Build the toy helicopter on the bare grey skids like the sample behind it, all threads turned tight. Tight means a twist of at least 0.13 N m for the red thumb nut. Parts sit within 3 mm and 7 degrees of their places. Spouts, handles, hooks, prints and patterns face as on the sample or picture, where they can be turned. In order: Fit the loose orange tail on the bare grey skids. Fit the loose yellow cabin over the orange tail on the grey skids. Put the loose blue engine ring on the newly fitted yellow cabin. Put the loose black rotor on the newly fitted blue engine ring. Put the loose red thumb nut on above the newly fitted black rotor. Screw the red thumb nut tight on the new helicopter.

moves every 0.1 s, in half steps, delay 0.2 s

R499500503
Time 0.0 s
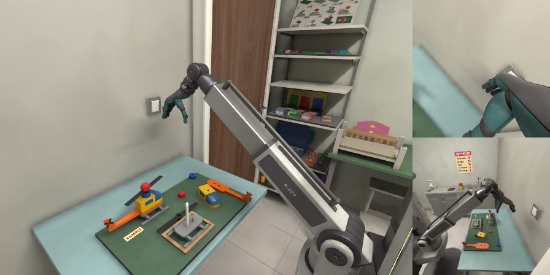C522 R464566477500600500412500547093t515490622i521603619m504605623r487605619l472601598e505531455

hold
Ri501500500r500493502l500498501
Ri502500500m501500500r500464501l501481507
R500500500m502500500r501442485l504457503
Rm502500500r503438464l509439482
Ri501500500r504460461l509451468
Rr503483471l507473470
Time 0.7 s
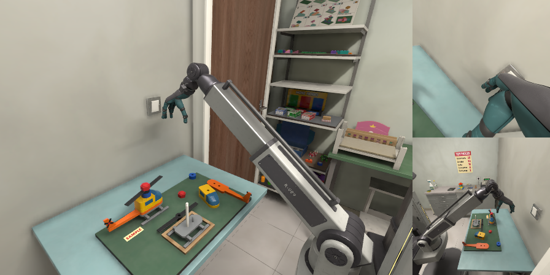C522 R464566477500600500412500547093t515490622i523603619m505605623r487559616l473572605e505531455

Rr501497489l503492483
Rr500499495
R499498503r500499497
R499492503l501500498e498492501
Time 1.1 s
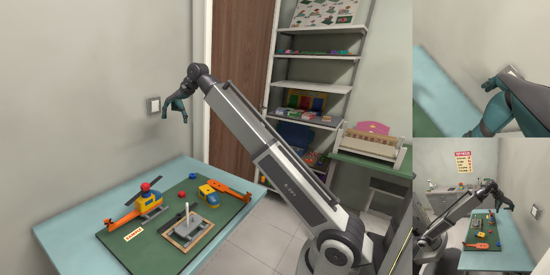C522 R464566477500600500412500547093t515490622i524603619m506605623r491532581l481533573e505531455

R501484502l501500499e500484500
R501474502e499474498
R498466501e500466500
R498458501e498458501
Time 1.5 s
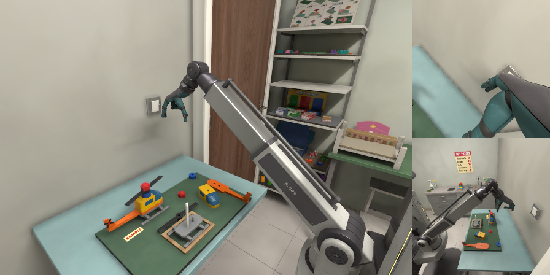C522 R464564477500600500412500547093t515490622i524603619m506605623r491531579l482532571e505528455

R501452502e500452500
R501446502e500446500
R499450503e498450501
R498452501e498452501
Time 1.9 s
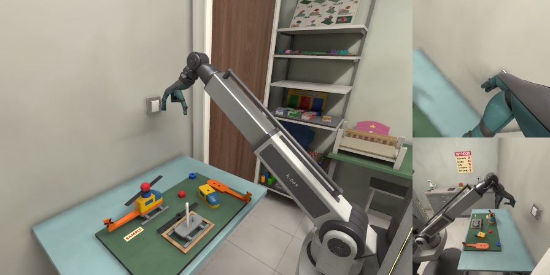C522 R464554477500600500412500547093t515490622i524603619m506605623r491531579l482532571e505518455

R498456501e500456500
R501466502e500464500
R501460502e500460500
R499454503e500454500
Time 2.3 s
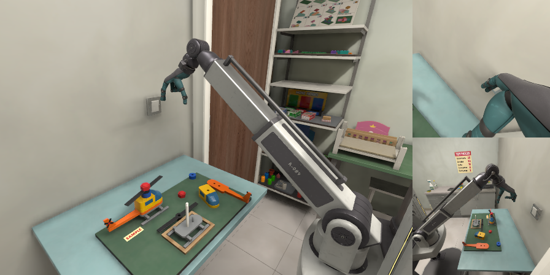C522 R464544477500600500412500547093t515490622i524603619m506605623r491531579l482532571e505508455

R498464501e500462500
R498466501e500464500
R499458503e500458500
R501460502e500460500
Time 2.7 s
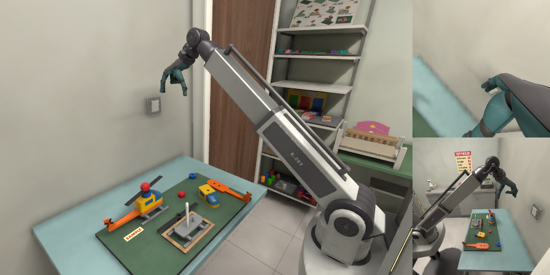C522 R464536477500600500412500547093t515490622i524603619m506605623r491531579l482532571e505500455

R501462502e500460500
R499456503e500456500
R499462503e500460500
R500462500e500460500
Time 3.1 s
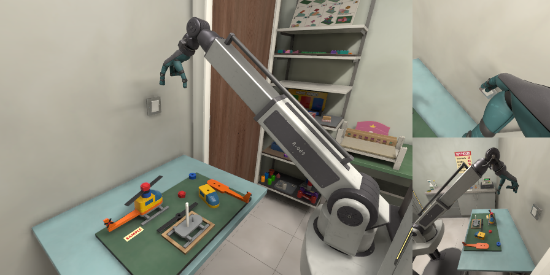C522 R464527477500600500412500547093t515490622i524603619m506605623r491531579l482532571e505491455

R499458503e500458500
R499460503e498460501
R499460503e501460502
R500462500e500462500
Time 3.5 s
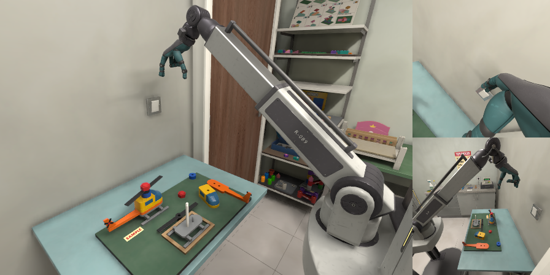C522 R464518477500600500412500547093t515490622i524603619m506605623r491531579l482532571e505482455

R500460500e500460500
R499456503e500456500
R499460503e498460501
R499462503e500460500
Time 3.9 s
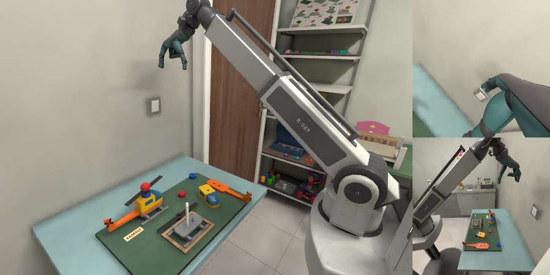C522 R464509477500600500412500547093t515490622i524603619m506605623r491531579l482532571e505473455

R499460503e499458498
R499462503e500460500
R501470502e501468497
R501480502e499480498
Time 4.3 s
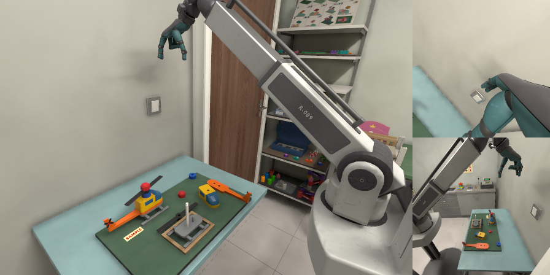C522 R464500477500600500412500547093t515490622i524603619m506605623r491531579l482532571e505465455

R499490503
hold
R498498501
hold
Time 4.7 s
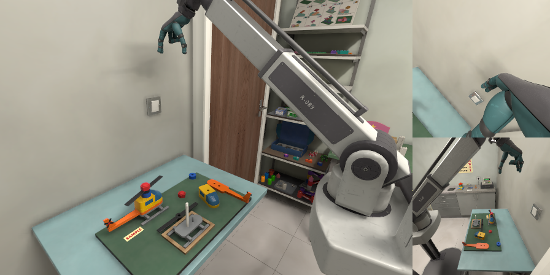C522 R464497477500600500412500547093t515490622i524603619m506605623r491531579l482532571e505462455

hold
hold
B497501500
B487502500
